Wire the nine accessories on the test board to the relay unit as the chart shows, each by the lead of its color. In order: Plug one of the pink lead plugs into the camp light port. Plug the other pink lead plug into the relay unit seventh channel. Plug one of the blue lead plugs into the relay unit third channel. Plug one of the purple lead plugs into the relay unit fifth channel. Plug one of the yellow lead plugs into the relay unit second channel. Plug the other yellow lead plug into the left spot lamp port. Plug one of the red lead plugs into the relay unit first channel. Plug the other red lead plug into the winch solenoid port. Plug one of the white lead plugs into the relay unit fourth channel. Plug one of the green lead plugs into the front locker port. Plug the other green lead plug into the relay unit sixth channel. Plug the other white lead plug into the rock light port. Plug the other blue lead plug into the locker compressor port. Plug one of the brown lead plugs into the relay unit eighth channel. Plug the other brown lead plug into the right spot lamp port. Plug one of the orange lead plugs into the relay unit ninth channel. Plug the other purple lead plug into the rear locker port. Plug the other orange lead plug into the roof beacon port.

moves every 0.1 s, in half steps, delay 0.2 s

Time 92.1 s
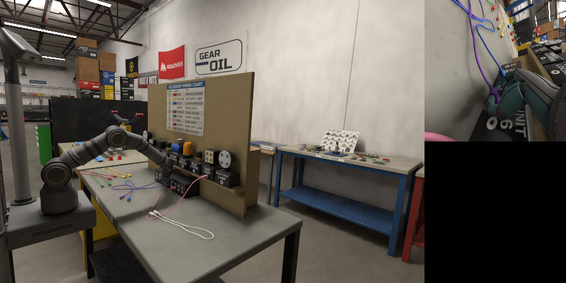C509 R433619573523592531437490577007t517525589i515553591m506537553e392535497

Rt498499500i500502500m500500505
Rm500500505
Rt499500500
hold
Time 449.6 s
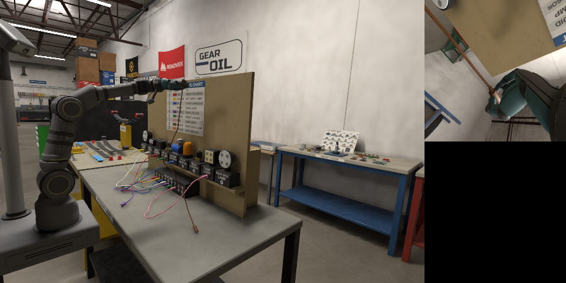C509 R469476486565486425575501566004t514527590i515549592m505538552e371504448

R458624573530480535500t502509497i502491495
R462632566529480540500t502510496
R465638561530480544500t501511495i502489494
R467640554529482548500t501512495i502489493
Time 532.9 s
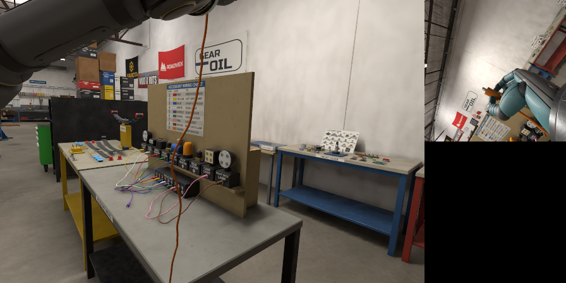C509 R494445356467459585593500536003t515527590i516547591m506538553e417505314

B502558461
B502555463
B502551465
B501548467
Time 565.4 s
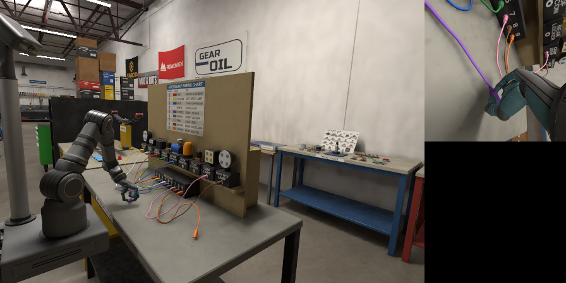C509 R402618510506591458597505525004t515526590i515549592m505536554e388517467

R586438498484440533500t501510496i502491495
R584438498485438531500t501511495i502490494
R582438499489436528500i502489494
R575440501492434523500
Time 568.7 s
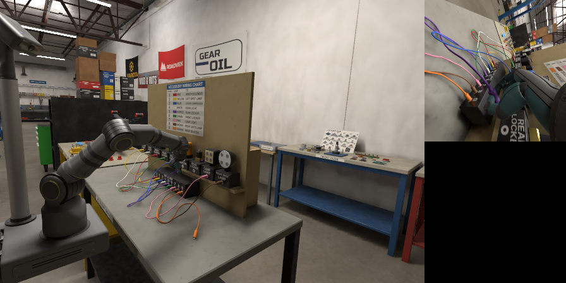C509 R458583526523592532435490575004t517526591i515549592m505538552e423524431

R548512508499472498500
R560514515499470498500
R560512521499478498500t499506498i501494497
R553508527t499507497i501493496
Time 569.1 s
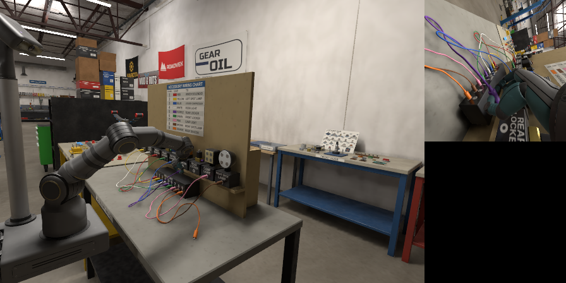C509 R461584527521592533429491570004t517526591i515549592m505538552e426528433

R543504528t499509496i501492495
R533502524t500507497i501493496
R526500520t500506498i501494497
R519500516t500505498i501495497
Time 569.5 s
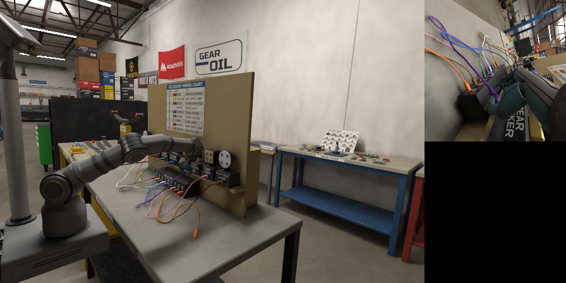C509 R469585531518592535423491563004t516527590i515549592m505538552e431537442

R514498513
R513500509
hold
hold
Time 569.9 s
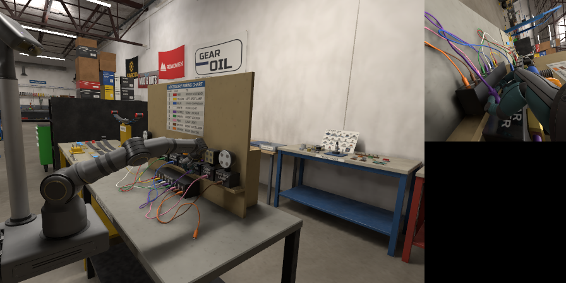C509 R472586534518592535423491563004t516527590i515549592m505538552e432541447

R503498503t499506498i501494497
Rt499507497i501493496
Rt499508497i501492496
Rt500509496i502491495
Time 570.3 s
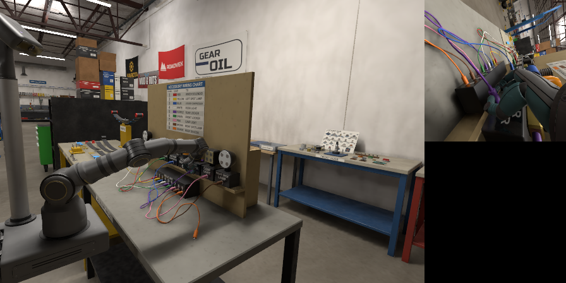C509 R473586534518592535423491563004t517526590i515549592m505538552e432543448

Rt500512494i503488493
R502498501t500517491i503484490m500500501
R505498503t500518491
R510496506i504483489
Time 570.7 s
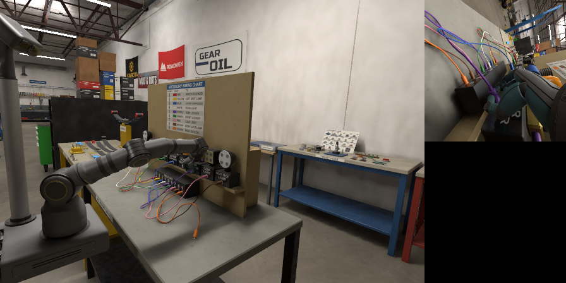C509 R473586534518592535423491563003t517527590i515548591m505538552e432543448

R512496507
R513496509m500500499
R515496510
R515496510
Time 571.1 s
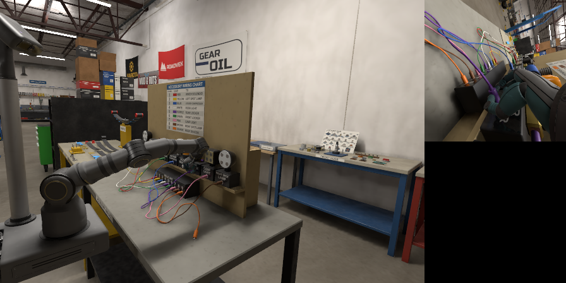C509 R474585535518592535423491563003t518528590i515549592m505538553e432544449

R517498510
hold
hold
hold
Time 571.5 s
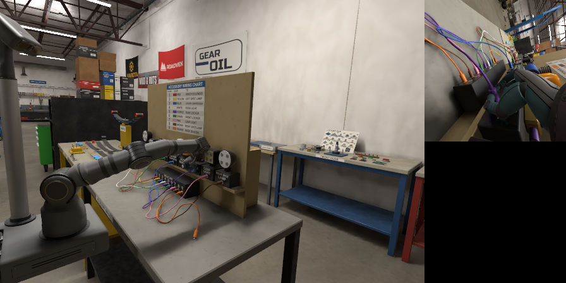C509 R475585536518592535423491563002t519528590i515549592m505538552e432546452

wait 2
R506500500
R503500497t498513493i503486492
R501500498t499505498i501495498
R503500497500500500500t500499500i500501500
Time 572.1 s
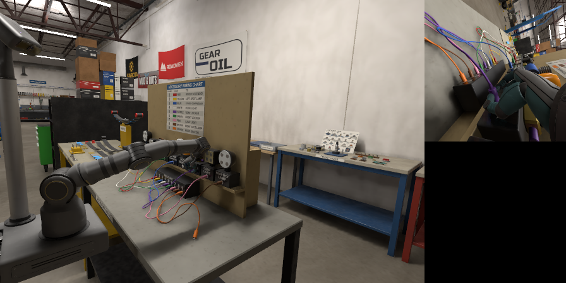C509 R475585536518592535423491563002t519528590i515549592m505538552e432547453

Rt500498500
Rt500498500i500501500
R502500499t500497500i500501499
Rt499494500i499506499m500500502
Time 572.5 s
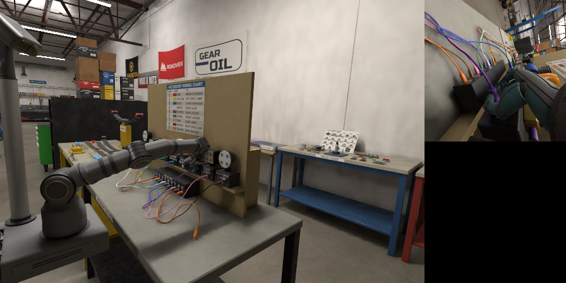C509 R475585536518592535423491563005t519527590i515551592m505538552e432545452

Rt498494501i499508499m500499505
Rt496496500
Ri500503500m500500505
Ri500500501m500500505
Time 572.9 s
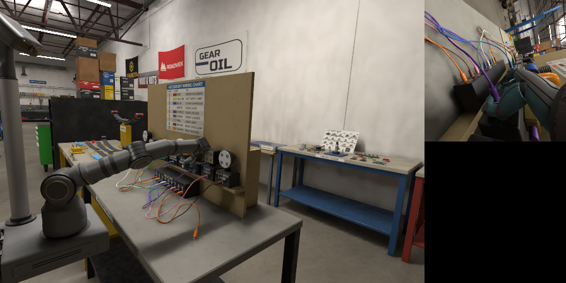C509 R476585536518592535423492563012t518522590i514556591m505538554e432545452

Ri500499500
Rt499500500m500499503
hold
Rm500500501
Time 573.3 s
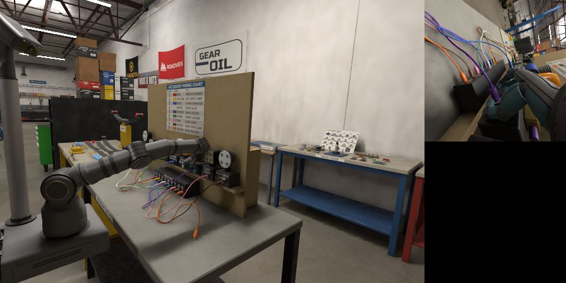C509 R476585536518592535423491563015t515520590i514559592m505537561e432545452

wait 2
R490478486
R476458473
R451448449
R425450429500502500500
R412462410494512502500
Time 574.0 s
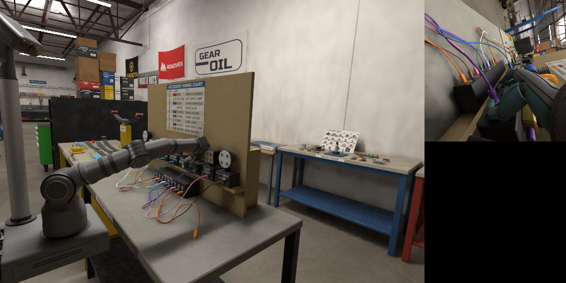C509 R475583535518592535423491563014t514521590i514559591m505537562e432543450

R412474397488526503500
R435490397480544503500
R462502405474558505500
R485510415471568506500
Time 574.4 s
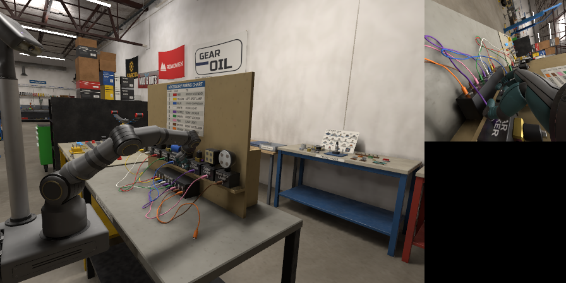C509 R464576523520592533426492566014t514521590i514559591m505537562e425527433

R498512422469574506500
R505512424468576504500
R507510424468576504500
R511510425470576504500
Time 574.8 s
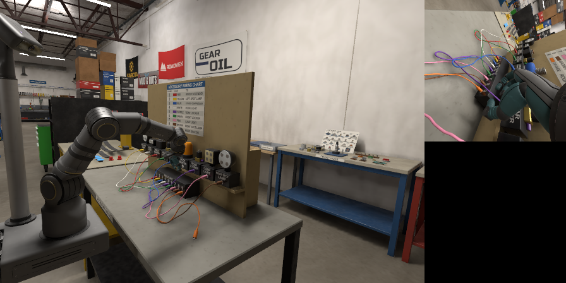C509 R460577509526596513450501587014t514521590i514559591m505537562e411514426

R515512424473576507500
R521514422477578508500
R524516421482578509500
R532518419489580511500
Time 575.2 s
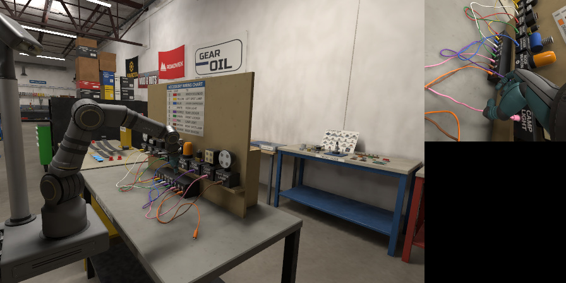C509 R461579495522596485491517598014t514521590i514559591m505537562e397507430

R537520420493580512500
R540522419497580513500
R542524418499580513500
R544526418502580514500
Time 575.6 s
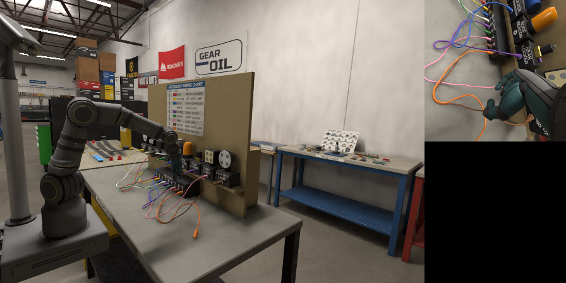C509 R465581485510596474525523594014t514521590i514559591m505537562e394506431

R546526417502580514500
R548528415504580514500
R550530414503580512500
R553534413506580509500
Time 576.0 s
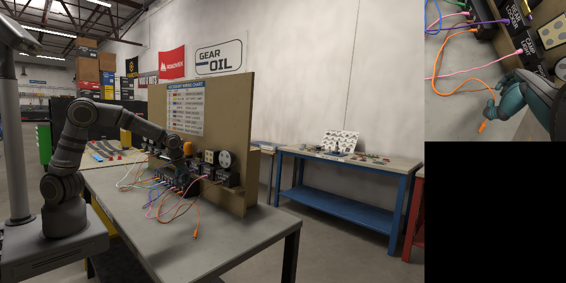C509 R470585473492596473559526576014t514521590i514559591m505537562e396507430

R559542412508580508500
R569550409511580503500
R577562407515580500500
R578576411516576498500
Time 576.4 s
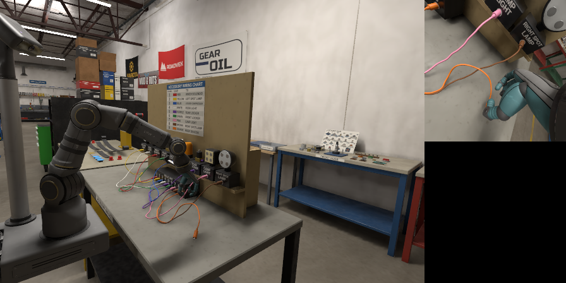C509 R478590460477596483583529548014t514521590i514559591m505537562e400508429

R570588421515570496500
R548592446511552495500e554534486
R526584472507532496500
R508560492
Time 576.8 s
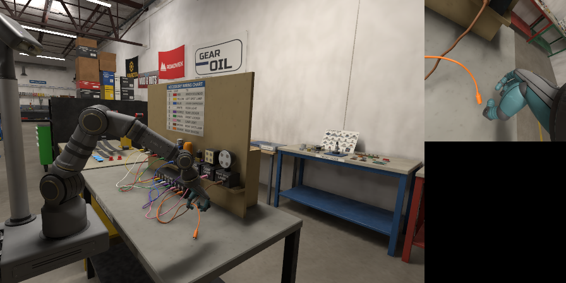C509 R489600448472596501595527514014t514521590i514559591m505537562e409513426

R500536500501506498500
hold
hold
hold
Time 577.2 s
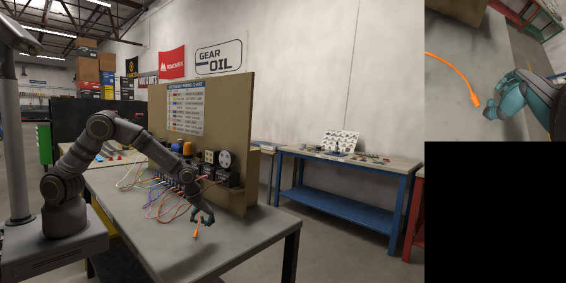C509 R492610445474596507597526501014t514521590i514559591m505537562e414516425

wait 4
R502500501
hold
hold
hold
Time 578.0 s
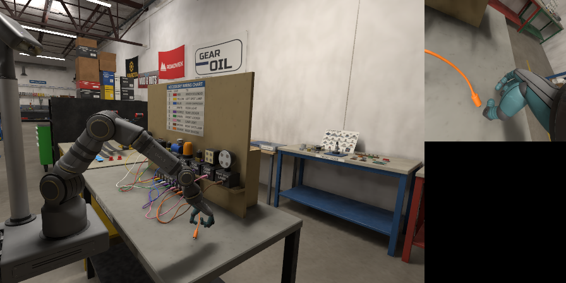C509 R492611445475597507597525501014t514521590i514559591m505537562e414516426

hold
R490520511500504500500
R482542519500508500500
R479554522498508501500
R480556520498508501500
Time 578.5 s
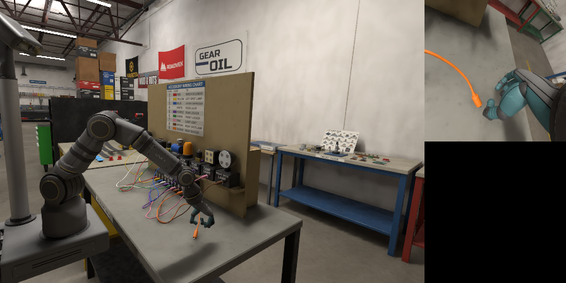C509 R492612445475597508597525500014t514521590i514559591m505537562e414516426

R483550513
R486544510
R491532506
hold
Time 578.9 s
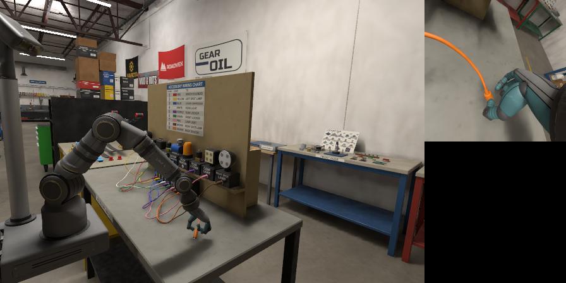C509 R489621448475597508597525496014t514521590i514559591m505537562e416518429

R498508501
Rt500502500i500497500
Rt500505500i500495500
hold
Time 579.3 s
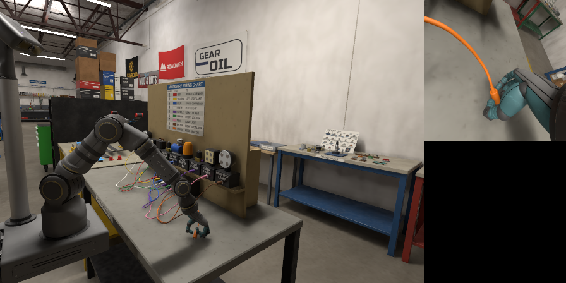C509 R488624449475597508597525496014t514521590i514558591m505537562e418519431

Ri500495500
Ri500495500
Rt500501500i500495500
Rt500502500i500495500
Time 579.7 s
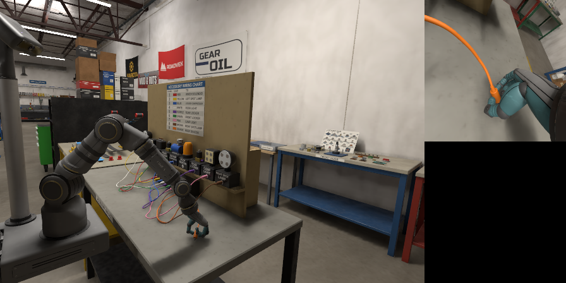C509 R488624449475597508597525496007t514525590i515553592m505537562e418519431

Rt500499500i500499500
Rt501502499i501497498
Rt501507497i502493496m500500497
Rt501510495i502490494
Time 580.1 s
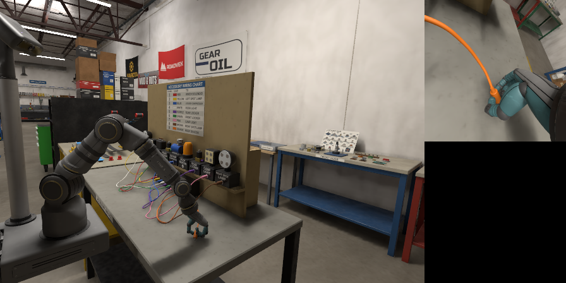C509 R488624449475597508597525496005t514525591i515550592m505537562e418519431

Ri501492495
Rt501510496i501491495m500500497
Ri502491496
Rm500500497
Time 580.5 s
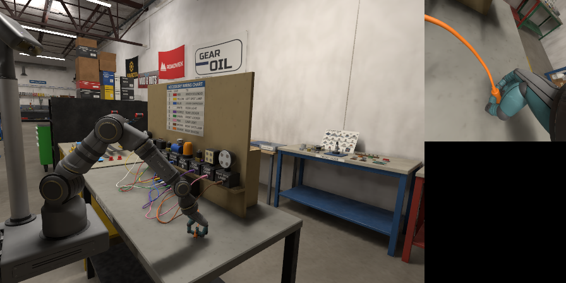C509 R488624449475597508597525496002t515528589i515548590m505537559e418519431

Rm500500497
hold
hold
R499478502500498500500t502510496i500489494m500500498
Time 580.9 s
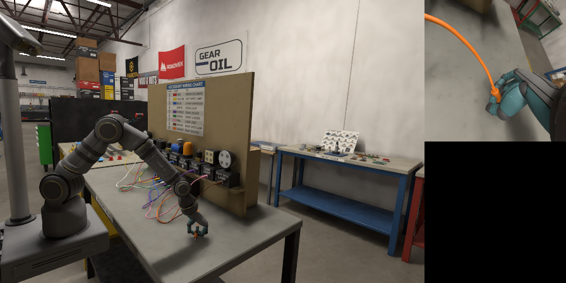C509 R488624449475597508597525496002t514528589i518548591m505537555e418519431

R497454505498496501500
R489426513495486503500
R481406522491474506500
R471392532488462509500
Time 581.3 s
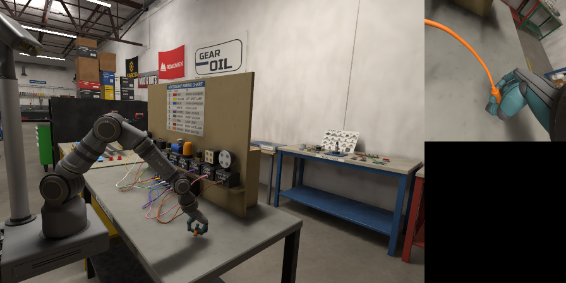C509 R487620449475597507597525497002t515528589i516548591m505537553e416518430

R466386542485452512500
R461394554486442508500
R459408563487436506500
R460428569490432501500
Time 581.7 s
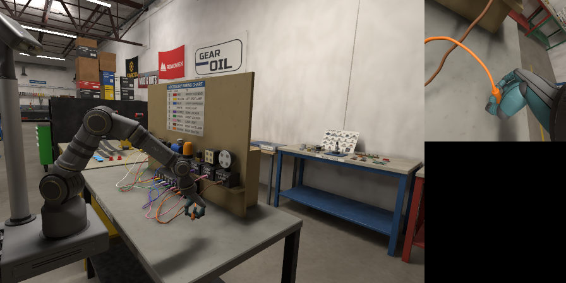C509 R482603454471595494594530516001t515528589i516548591m505537553e407512430

R461444572493432496500
R462456574496430493500
R462462574497430490500t501507498i501493496m500501499
R462466574497430490500t501504499i501495498
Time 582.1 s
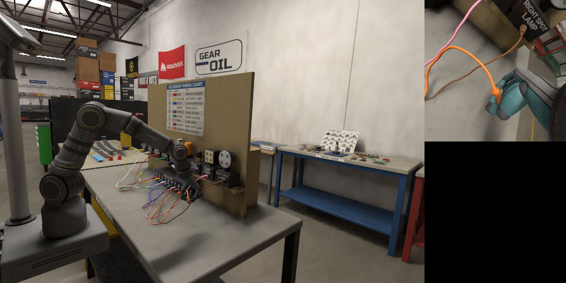C509 R477594463475595481585531542001t515528589i516547591m505537553e403509430

R462466574499432490500
R462468574499432490500
R462468574499432490500
R461470577499430490500
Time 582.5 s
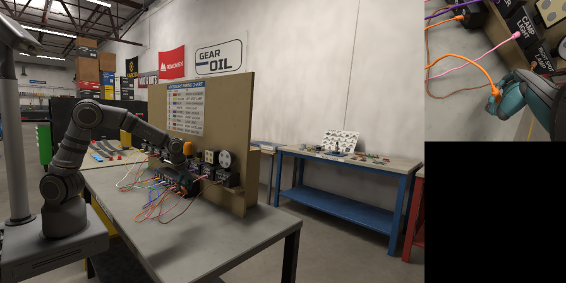C509 R472589473488596474567527569003t515527590i516548592m505538552e398508431

R459470579499430490500
R452472583501430489500
R447476589506432490500
R439480597508432490500
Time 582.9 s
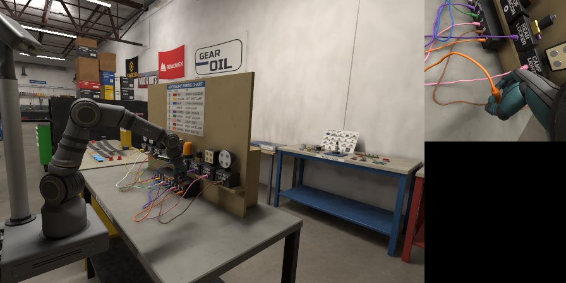C509 R466584484504596471540525588003t515527590i516548592m505538552e396507432

R432484603512432491500e504502501
R428486608514432490500
R424488611516432490500i501494497
R423490616518434491500i501495497
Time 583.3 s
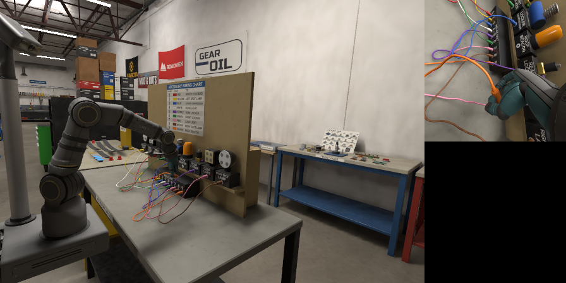C509 R457581499518596479508520598003t515527590i516548592m505538552e395506433

R427494621521434492500i501494497
R437500627523436494500t501507498i501493496
R448506632528436495500t501507497
R464512636532440496500t501508497i501492495
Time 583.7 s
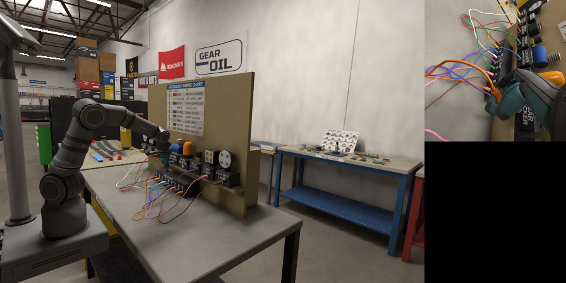C509 R446580516527596495475512596003t515527590i516548592m505538552e398508434

R476518635535444499500t501509496i502491495
R486520620533452499500t501510495i502490494
R493518599529462500500t501511495
R497512565521476501500i499489493
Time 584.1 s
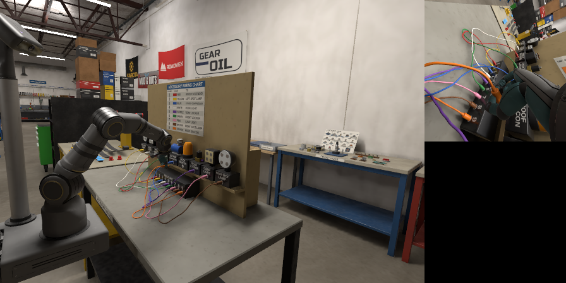C509 R439582539526594521444497583001t515528590i518547591m505538552e415518440

Rt500509496i499493496
hold
R501500504502498499500i500493497
Rt501510495i500492496
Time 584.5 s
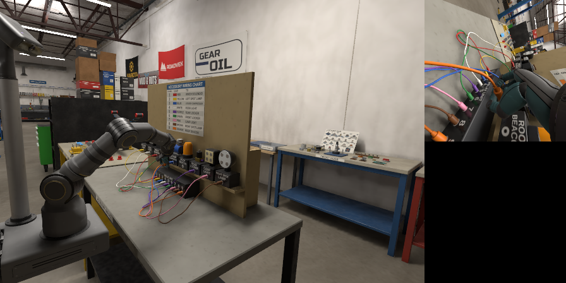C509 R439583548523592531436490576000t516532589i518542589m505538551e421524443

hold
Rt501511495i502491495
Ri502491494
Rt501512494
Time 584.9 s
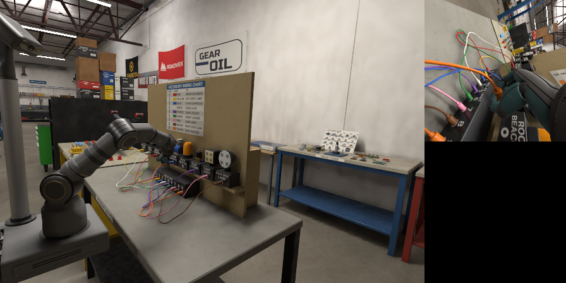C509 R439583548523592532435490575000t515532589i517541590m505538551e421525443

Ri502491493
hold
Ri502490493
hold
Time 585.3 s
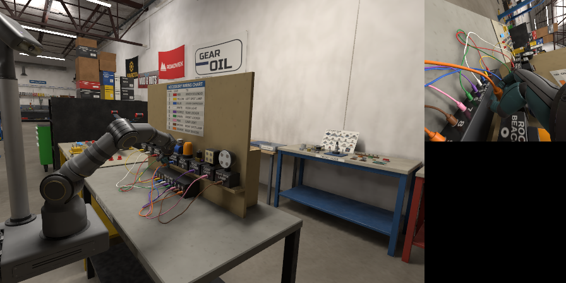C509 R439583548523592532435490575000t515533590i516541591m505538551e421525443

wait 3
R498500499500498500500t501513493
R481502493499488498500
R462504483497476495500
R435508472495460489500
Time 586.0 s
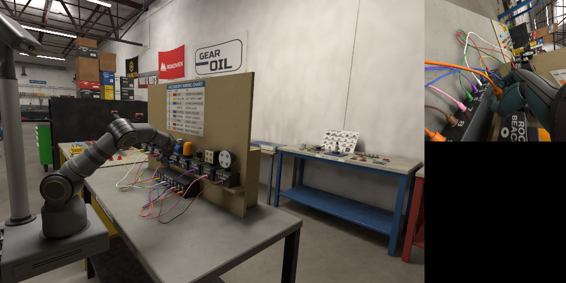C509 R439583548523592532435490575000t515533590i517541591m505538552e421525443

R414510465494446485500
R400516460493438483500
R395520458494432485500
R396530460494430487500
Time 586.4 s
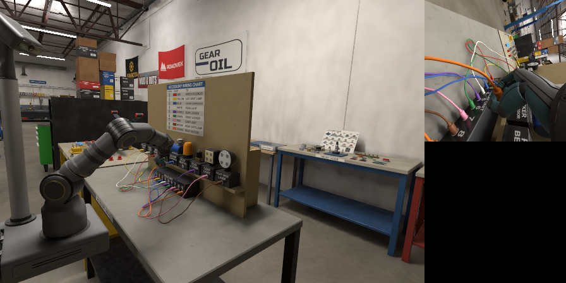C509 R431585545522592534424494564000t515533591i517541591m505538552e421524442

R397538463495428491500
R401550469497426495500
R405558471498426499500
R408564475499426502500
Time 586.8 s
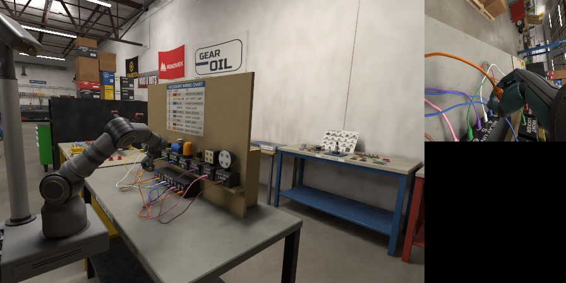C509 R416588539516591538406502534000t515533591i517541591m505538552e421524440

R411568478499428504500
R412572480499428504500
R414572482499430504500
R423572483499436504500
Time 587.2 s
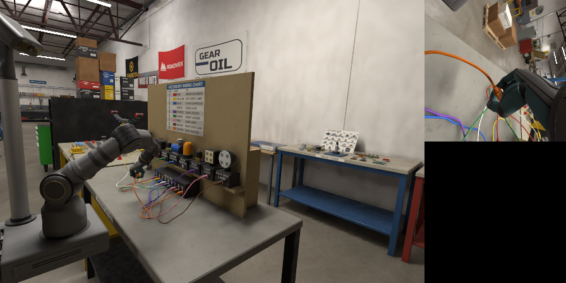C509 R401597535502591541400503497000t515533591i517541591m505538552e425530445

R434572485499444504500
R451568488499458502500
R467564492499472502500
R482560494
